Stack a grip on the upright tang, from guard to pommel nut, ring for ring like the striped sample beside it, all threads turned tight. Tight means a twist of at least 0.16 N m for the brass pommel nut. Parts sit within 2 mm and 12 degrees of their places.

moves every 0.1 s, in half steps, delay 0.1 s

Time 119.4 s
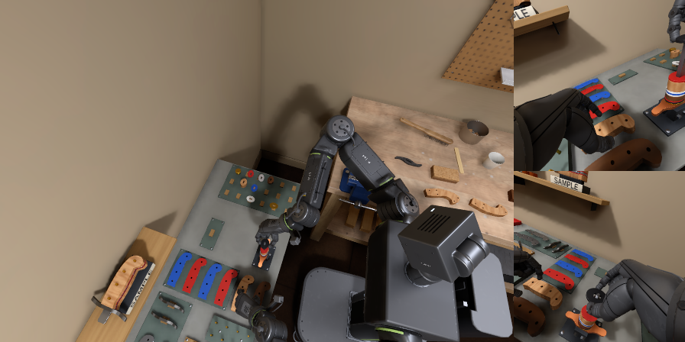C559 R503736318484591461405498532013t513521604i513557605m505537553r491536547l481535543e563678395 L489756280510592539593505464024t513486604i513436606m506464562r492466555l482467550e523691186

R504566501e483536499
R504564499
R504554499t500510498i502489498
R504540499t500503499i501496499
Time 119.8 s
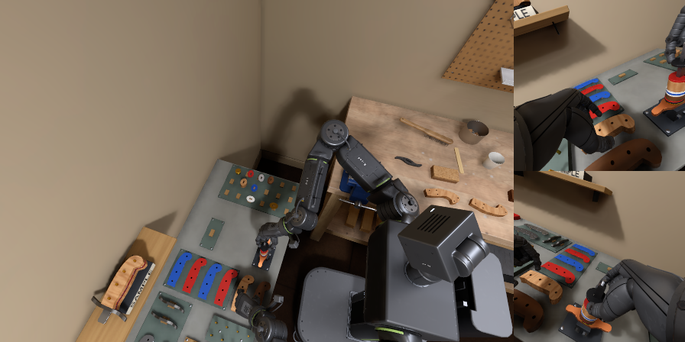C559 R503745318484591461405498532013t513521604i513557605m505537553r491536547l481535543e561683394 L489756280510592539593505464024t513486604i513436606m506464562r492466555l482467550e523691186

R504528501t500499500i500501500
Rt501498500
R502508499t501498500i500501500
Rt500497500i500502500
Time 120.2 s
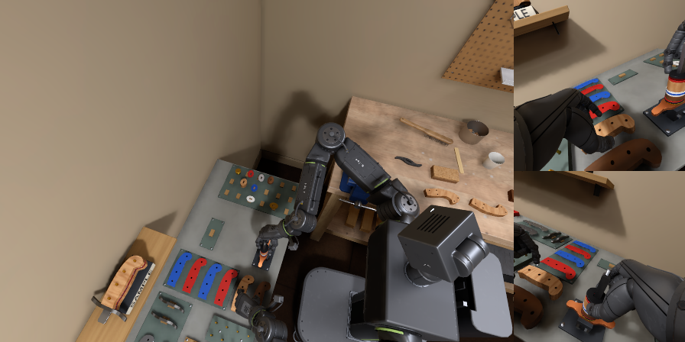C559 R503750318484591461405498532016t513520604i513560605m505537553r491536547l481535543e559687394 L489756280510592539593505464024t513486604i513436606m506464562r492466555l482467550e523691186

Rt500496500i500503500
hold
Ri500502500m500499504r500500503l500499503
Rt500498500m500500505r500499503
